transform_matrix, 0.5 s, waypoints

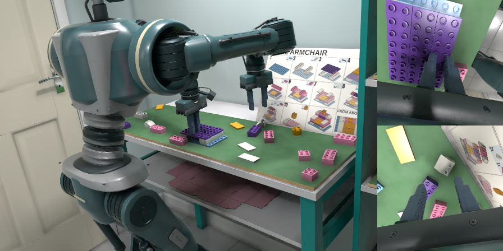R 535 -127 101, 0 -1 -100, 91 -41 0, 44. L 319 -1 60, 1 1 -100, -100 1 -1, 13. Base. Camera -535 -880 531, 64 68 -35, 69 -71 -12
right matrix: 0.410 0.912 0.001 0.535 0.912 -0.410 -0.008 -0.127 -0.007 0.004 -1.000 0.101; gripper: 0.044
left matrix: -0.010 -1.000 0.009 0.319 -1.000 0.010 0.008 -0.001 -0.008 -0.009 -1.000 0.060; gripper: 0.013
base: 0.000 0.000 0.000

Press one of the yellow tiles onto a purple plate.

right matrix: 0.403 0.915 -0.002 0.533 0.915 -0.403 -0.006 -0.121 -0.007 0.001 -1.000 0.097
left matrix: -0.003 -1.000 0.008 0.329 -1.000 0.003 0.010 0.020 -0.010 -0.008 -1.000 0.074; gripper: 0.053
base: 0.001 0.001 0.000
